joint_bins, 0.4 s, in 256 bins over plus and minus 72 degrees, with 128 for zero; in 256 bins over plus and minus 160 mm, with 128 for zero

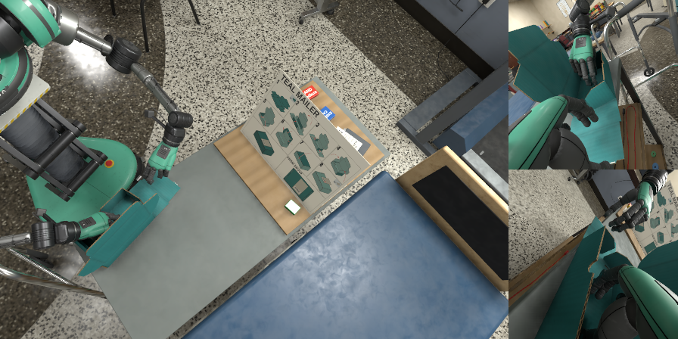R joints 58 55 -74 103 76 -38 -43, 502 -127 19, 30 -3 -95, 21 98 4, 50, tips 15 14 124, 24 78 125, 6 79 125, -10 40 66, -21 39 60. L joints 39 32 -30 82 88 -78 -62, 502 120 45, -7 -23 -97, -14 96 -22, 59, tips 14 -10 124, 24 -83 125, 7 -84 125, -10 -41 66, -22 -39 59. Torso joints 238. Base. Camera 910 -119 1141, -11 37 -92, 84 53 12

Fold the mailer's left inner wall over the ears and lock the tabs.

128 128 128 128 128 128 128 126 128 128 128 128 129 129 128 128 128 128 128 128 128 128 128 122 126 129 123 132 129 104 157 128 128 128 128 128 128 128 128 128 128 128 128 128 128 128 128 128 128 128
